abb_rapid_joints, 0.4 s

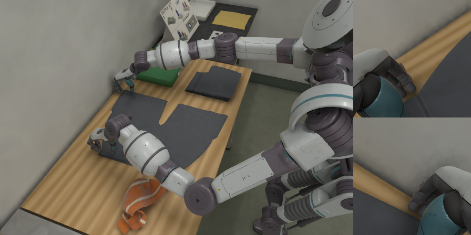R joints 97 21 -85 41 61 -43 31, 1036 -210 28, 1 0 -100, 100 -1 1, 53, tips 22 21 153, 30 95 155, 6 95 154. L joints 67 22 -31 74 23 -68 22, 921 211 29, 1 0 -100, -100 1 -1, 58, tips 21 -19 154, 30 -98 155, 6 -97 155. Torso joints 465. Base. Camera 275 949 1136, 25 -67 -70, -94 -35 0
T_ROB_R: MoveAbsJ [97.2,20.9,-84.9,41.2,61.3,-42.8,30.9], vmax, fine, tool0;
T_ROB_R: g_MoveTo 53.3;
T_ROB_R: Set_thumb [21.6,21.2,153.1];
T_ROB_R: Set_index [29.7,94.7,154.8];
T_ROB_R: Set_middle [6.0,95.2,154.3];
T_ROB_L: MoveAbsJ [66.8,22.1,-30.9,74.5,23.5,-68.2,22.1], vmax, fine, tool0;
T_ROB_L: g_MoveTo 58.3;
T_ROB_L: Set_thumb [20.8,-18.7,153.5];
T_ROB_L: Set_index [29.6,-97.7,154.8];
T_ROB_L: Set_middle [5.9,-97.2,154.7];
Set_torso [465.0];
Set_base [0.0,0.0,0.0];

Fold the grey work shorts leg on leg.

T_ROB_R: MoveAbsJ [97.1,20.8,-84.9,40.9,61.3,-42.6,30.8], vmax, fine, tool0;
T_ROB_R: g_MoveTo 53.2;
T_ROB_R: Set_thumb [21.7,21.0,153.1];
T_ROB_R: Set_index [29.6,94.6,154.9];
T_ROB_R: Set_middle [6.0,94.4,154.4];
T_ROB_L: MoveAbsJ [66.7,22.1,-30.9,74.4,23.4,-68.0,22.1], vmax, fine, tool0;
T_ROB_L: g_MoveTo 58.7;
T_ROB_L: Set_thumb [20.9,-18.3,153.6];
T_ROB_L: Set_index [29.6,-97.5,155.1];
T_ROB_L: Set_middle [5.9,-96.6,154.2];
Set_base [0.1,0.0,0.0];
